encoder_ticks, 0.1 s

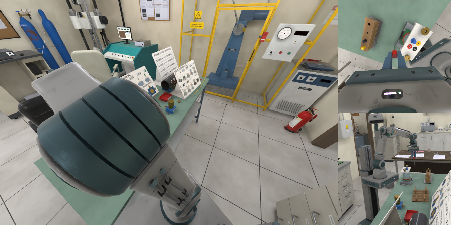R joints 87 -14 101 104 14 73 45, 435 166 1143, 1 -1 -100, -58 -82 0, 14. Torso joints 509. Base. Camera -9 100 1528, 61 -44 -66, -59 -81 0
3041,1888,3192,3227,2206,2884,2561,14,509,0,0,2048

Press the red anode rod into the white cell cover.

2963,1962,3161,3255,2133,2877,2623,0,510,0,0,2048
